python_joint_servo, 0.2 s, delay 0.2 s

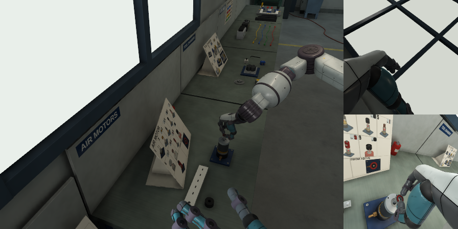R joints 110 56 -112 118 49 -86 115, 654 -296 153, 1 1 -100, 70 -71 0, 8, tips 25 37 133, 26 76 136, 8 56 78. L joints 30 26 37 134 49 -49 70, 569 454 601, 79 -59 17, -50 -77 -39, 119, tips 21 14 152, 30 -130 154, 6 -130 154. Torso joints 532. Base. Camera 525 738 1003, 32 -75 -58, -93 -37 -2
right.servo_j([1.924, 0.971, -1.959, 2.062, 0.851, -1.508, 2.009])
right.gripper.move(0.008)
right.move_thumb(0.025, 0.037, 0.133)
right.move_index(0.026, 0.076, 0.136)
right.move_middle(0.008, 0.056, 0.078)
left.servo_j([0.532, 0.447, 0.644, 2.343, 0.847, -0.850, 1.227])
left.gripper.move(0.119)
left.move_thumb(0.021, 0.014, 0.152)
left.move_index(0.030, -0.130, 0.154)
left.move_middle(0.006, -0.130, 0.154)
torso.move(0.532)
base.move(0.000, 0.000, 0.000)

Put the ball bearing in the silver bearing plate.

right.servo_j([1.924, 0.946, -1.968, 2.050, 0.846, -1.545, 2.002])
right.gripper.move(0.000)
right.move_thumb(0.025, 0.041, 0.132)
right.move_index(0.027, 0.072, 0.134)
right.move_middle(0.008, 0.056, 0.080)
left.servo_j([0.531, 0.447, 0.644, 2.341, 0.848, -0.849, 1.226])
